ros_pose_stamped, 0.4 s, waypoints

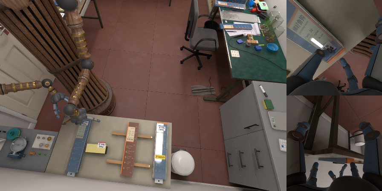R 312 -232 -7, 67 -4 -74, 51 75 42, 195, tips 0 -110 179, 110 0 179, 0 109 179, -110 0 179. L 526 -134 58, -7 -2 -100, -67 -74 6, 195, tips 0 147 156, 8 -1 178, 0 -140 160, -42 0 179. Base. Camera 1106 82 1262, -35 26 -90, 59 81 0
right_pose: {position: {x: 0.3124, y: -0.2320, z: -0.0066}, orientation: {x: 0.339, y: 0.869, z: 0.110, w: 0.343}}
right_gripper: {position: 0.1954}
right_thumb: {thumb_x: 0.0000, thumb_y: -0.1098, thumb_z: 0.1789}
right_index: {index_x: 0.1096, index_y: -0.0003, index_z: 0.1790}
right_middle: {middle_x: 0.0001, middle_y: 0.1094, middle_z: 0.1788}
right_ring: {ring_x: -0.1095, ring_y: 0.0000, ring_z: 0.1788}
left_pose: {position: {x: 0.5259, y: -0.1342, z: 0.0582}, orientation: {x: 0.932, y: -0.362, z: -0.030, w: 0.021}}
left_gripper: {position: 0.1954}
left_thumb: {thumb_x: 0.0000, thumb_y: 0.1468, thumb_z: 0.1558}
left_index: {index_x: 0.0081, index_y: -0.0010, index_z: 0.1778}
left_middle: {middle_x: 0.0000, middle_y: -0.1403, middle_z: 0.1604}
left_ring: {ring_x: -0.0423, ring_y: 0.0004, ring_z: 0.1787}
base: {forward: 0.0000, left: 0.0000, turn_left: 0.000}

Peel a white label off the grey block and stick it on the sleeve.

right_pose: {position: {x: 0.3120, y: -0.2313, z: -0.0061}, orientation: {x: 0.338, y: 0.869, z: 0.110, w: 0.344}}
right_thumb: {thumb_x: 0.0000, thumb_y: -0.1095, thumb_z: 0.1785}
right_index: {index_x: 0.1095, index_y: -0.0003, index_z: 0.1790}
right_middle: {middle_x: 0.0002, middle_y: 0.1098, middle_z: 0.1787}
right_ring: {ring_x: -0.1094, ring_y: 0.0001, ring_z: 0.1789}
left_pose: {position: {x: 0.5476, y: -0.1101, z: 0.0506}, orientation: {x: 0.932, y: -0.361, z: -0.032, w: 0.021}}
left_thumb: {thumb_x: 0.0000, thumb_y: 0.1471, thumb_z: 0.1556}
left_index: {index_x: 0.0096, index_y: -0.0001, index_z: 0.1789}
left_middle: {middle_x: 0.0000, middle_y: -0.1398, middle_z: 0.1603}
left_ring: {ring_x: -0.0421, ring_y: 0.0004, ring_z: 0.1788}
base: {forward: -0.0001, left: 0.0000, turn_left: 0.000}
